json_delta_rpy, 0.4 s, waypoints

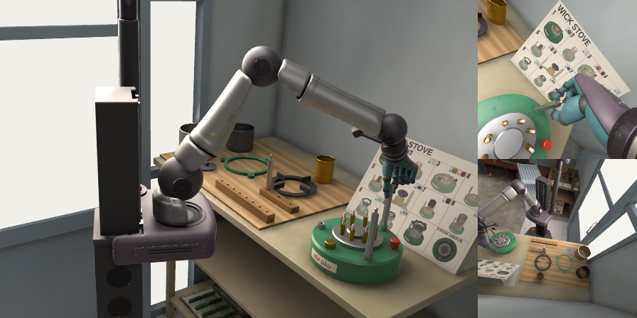R 638 -46 193, -1 -1 -100, 80 60 -2, 14, tips 14 27 124, 15 67 125, 6 43 74, -10 41 66, -21 40 59. Base. Camera -98 -1204 776, 23 90 -37, 97 -22 6

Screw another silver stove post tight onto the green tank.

{"arm": {"position": {"x": -0.1, "y": -1.2, "z": 2.7}, "rotation": {"roll": 1.0, "pitch": -0.9, "yaw": 29.3}, "grip": 0.15, "thumb": {"thumb_x": 0.0, "thumb_y": -0.8, "thumb_z": 0.5}, "index": {"index_x": -0.8, "index_y": 0.3, "index_z": 0.1}, "middle": {"middle_x": -0.1, "middle_y": 0.1, "middle_z": 0.5}, "little": {"little_x": -0.1, "little_y": -1.0, "little_z": 0.9}}, "base": {"forward": -0.1, "left": -0.1, "turn_left": 0.0}}
